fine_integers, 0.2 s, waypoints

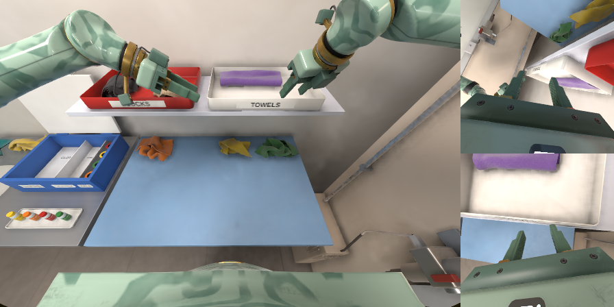R 523 -178 1257, 47 16 -87, 30 -95 -1, 50. L 496 95 1268, 14 -81 -57, 95 27 -14, 51. Base. Head 0 50. Camera 114 -2 1474, 64 0 -77, 0 -100 0
52280,-17838,125664,-29177,-4478,-7795,4995,49595,9520,126825,13374,19001,-8553,5097,0,0,0,-9,8726

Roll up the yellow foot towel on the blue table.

52134,-17635,125716,-29195,-4484,-7822,4995,49490,9655,126840,13366,18999,-8553,5097,-2178,2684,2,-6,8719
